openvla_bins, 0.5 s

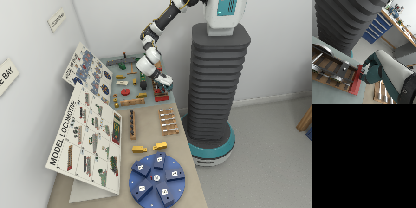R 59 -78 1045, 7 72 69, 100 -10 0, 12, tips 15 28 125, 15 66 125, 7 44 69, -10 40 62, -22 39 56. Base. Camera 1553, -8 -73 -67

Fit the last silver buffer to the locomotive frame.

124 110 111 128 128 128 31 128 128 128 128 128 128 129 128 129 128 128 130 128 129 130 128 128 128
